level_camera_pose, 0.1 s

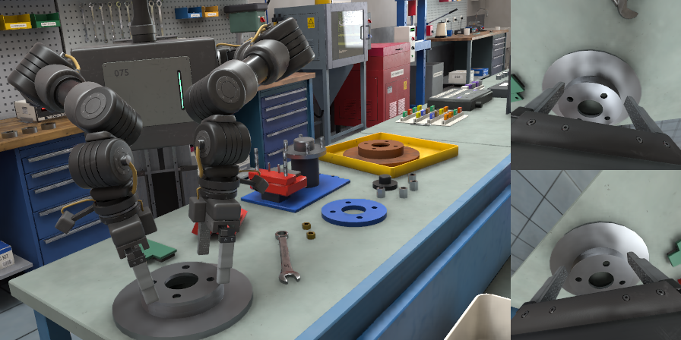R -214 398 755, 16 98 7, -36 -1 93, 110. L -102 396 796, -16 98 -6, 36 0 -93, 110. Base. Camera 459, -2 29 96, 100 7 0
R447600439516598507464499593110 L474599449484598494536500407110 B500500500

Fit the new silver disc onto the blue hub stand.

R447602439516598507463499593110 L475602449
